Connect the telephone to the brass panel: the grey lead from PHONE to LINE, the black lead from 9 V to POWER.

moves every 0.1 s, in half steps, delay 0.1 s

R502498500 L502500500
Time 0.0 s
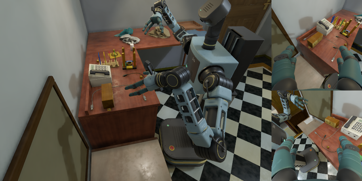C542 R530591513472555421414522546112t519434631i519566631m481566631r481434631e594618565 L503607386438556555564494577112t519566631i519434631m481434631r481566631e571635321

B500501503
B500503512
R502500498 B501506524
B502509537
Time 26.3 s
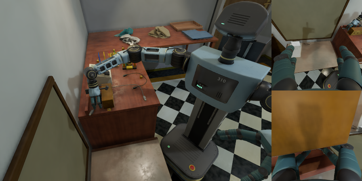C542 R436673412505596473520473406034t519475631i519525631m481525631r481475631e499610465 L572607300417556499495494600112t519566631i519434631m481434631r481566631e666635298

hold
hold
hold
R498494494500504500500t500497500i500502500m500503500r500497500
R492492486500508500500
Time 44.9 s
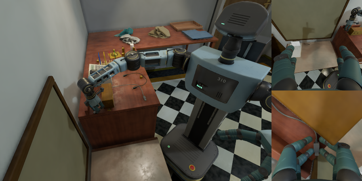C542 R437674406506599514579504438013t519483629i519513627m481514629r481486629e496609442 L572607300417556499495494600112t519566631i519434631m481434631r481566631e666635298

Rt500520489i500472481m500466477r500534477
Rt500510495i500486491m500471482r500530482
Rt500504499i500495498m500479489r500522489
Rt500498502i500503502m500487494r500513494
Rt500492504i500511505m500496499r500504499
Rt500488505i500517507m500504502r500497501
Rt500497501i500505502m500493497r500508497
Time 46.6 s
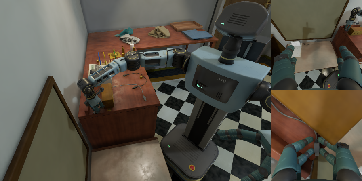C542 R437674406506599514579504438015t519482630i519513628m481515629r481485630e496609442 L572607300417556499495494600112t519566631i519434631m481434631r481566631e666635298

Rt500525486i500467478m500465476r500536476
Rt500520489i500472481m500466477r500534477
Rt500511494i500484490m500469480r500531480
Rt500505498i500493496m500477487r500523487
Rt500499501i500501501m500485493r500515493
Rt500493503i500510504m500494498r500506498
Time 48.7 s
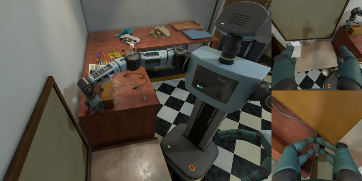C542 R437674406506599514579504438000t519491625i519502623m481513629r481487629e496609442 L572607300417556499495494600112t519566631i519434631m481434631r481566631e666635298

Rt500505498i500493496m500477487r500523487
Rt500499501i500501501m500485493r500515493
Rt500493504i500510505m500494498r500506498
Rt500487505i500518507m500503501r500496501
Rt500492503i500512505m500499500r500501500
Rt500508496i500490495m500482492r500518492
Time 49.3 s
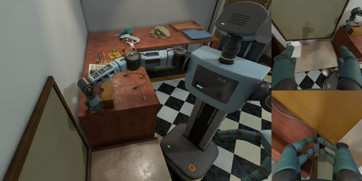C542 R437674406506599514579504438014t519482630i519513628m481514629r481484629e496609442 L572607300417556499495494600112t519566631i519434631m481434631r481566631e666635298

Rt500523488i500470481m500468480r500533480
Rt500523487i500468478m500466476r500535476
Rt500513493i500481487m500468478r500533478
Rt500506498i500490495m500475486r500525486
Rt500500501i500499500m500484492r500517492
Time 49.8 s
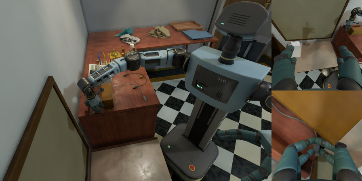C542 R437674406506599514579504438000t519491626i519502623m481512629r481487629e496609442 L572607300417556499495494600112t519566631i519434631m481434631r481566631e666635298

Rt500494503i500507504m500493497r500508497
Rt500488504i500516506m500502500r500498500
Rt500491503i500512505m500499500r500501500
Rt500506497i500492496m500482492r500517492
Rt500521489i500472482m500468480r500532480
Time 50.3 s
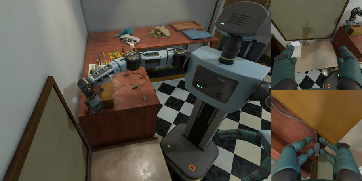C542 R437674406506599514579504438016t519482629i519514628m481514629r481485629e496609442 L572607300417556499495494600112t519566631i519434631m481434631r481566631e666635298

Rt500523488i500469479m500466477r500535477
Rt500513493i500481487m500468479r500532479
Rt500506498i500491495m500475486r500525486
Rt500500501i500499500m500483492r500517492
Rt500494503i500508504m500492497r500508497
Rt500488505i500516507m500502501r500498501
R502494502t500489504i500516506m500503501r500497501
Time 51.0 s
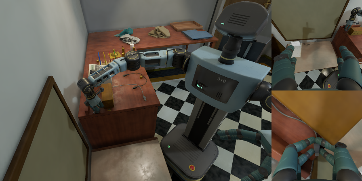C542 R437674406506599514579504438000t519490627i519504624m481513629r481486629e496609442 L572607300417556499495494600112t519566631i519434631m481434631r481566631e666635298

R502488502t500503498i500496498m500487494r500513494
R500470502t500519490i500475484m500471483r500529483
R500448500t500525486i500466476m500465476r500535476
R500424502t500517490i500476483r500534477
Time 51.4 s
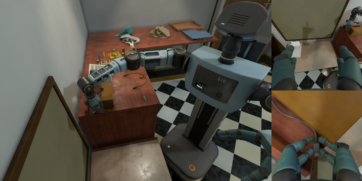C542 R436673406506599514579504438001t519489627i519506625m481513629r481486629e496608442 L572607300417556499495494600112t519566631i519434631m481434631r481566631e666635298

R502402504t500508497i500488494m500473484r500527485
R512394512498502504500t500502500i500497499m500481490r500519491e503452532
R527396525496506510500t500496503i500505503m500490496r500510496e508450572
R547414543491510520500t500490504i500514506m500499500r500501500
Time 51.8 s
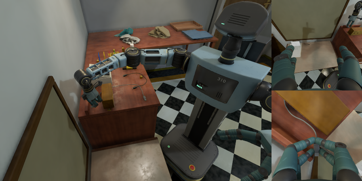C542 R436659406506599513578504438000t519491626i519502623m481513629r481487629e496603444 L572607300417556499495494600112t519566631i519434631m481434631r481566631e666635298

R568436562487514532500t500488504i500517506m500503501r500497501
R580460576483518544500t500502499i500498499m500487495r500513495
R586476587478520551500t500518491i500477486m500472484r500529484
R583488592476522555500t500525487i500467478m500465477r500535477
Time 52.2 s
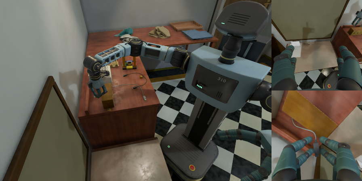C542 R444647415490599508573512433016t519482629i519514628m481514629r481485629e500598468 L572607300417556499495494600112t519566631i519434631m481434631r481566631e666635298

R579494598476522557500t500517491i500476484m500466477
R573500604480524551500t500508496i500488493m500473483r500527483
R567502610485526542500t500502500i500496499m500481490r500519490
R559508614491530528500t500496502i500505502m500490495r500510495e626558582
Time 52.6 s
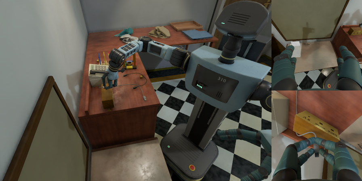C542 R456645430460592498558524422000t519492625i519502622m481512629r481487629e518608495 L572607300417556499495494600112t519566631i519434631m481434631r481566631e666635298

R551514618496532516500t500490504i500513506m500499500r500501500e616554559
R543526617498532502500t500488504i500516506m500503501r500497501
R533538617498532492500t500496502i500506503m500496499r500505499
R523550615499532480500t500512494i500484491m500479489r500522489
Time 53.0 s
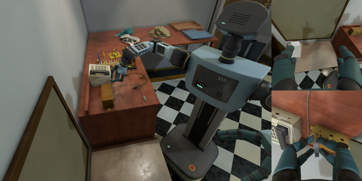C542 R464647449449586502541526413012t519483629i519511627m481514630r481485629e537617507 L572607300417556499495494600112t519566631i519434631m481434631r481566631e666635298

R515560612497530472500t500525487i500467479m500465477r500535478
R505566604493528460500t500522488i500470480m500466477r500534477e518508505
R499570598488524448500t500511494i500484489m500469480r500531480
R495572588486522444500t500505498i500493496m500477487r500523487
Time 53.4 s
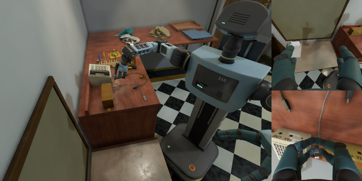C542 R466656467462592507529520406000t519492625i519501622m481513629r481487629e546619510 L572607300417556499495494600112t519566631i519434631m481434631r481566631e666635298

R494572576484518445500t500499501i500501501m500485493r500515493
R496566560487514456500t500493504i500510505m500494498r500506498
R499558544491510470500t500487505i500518507m500503501r500497501
R499546528495506482500t500494502i500509504m500496499r500504499
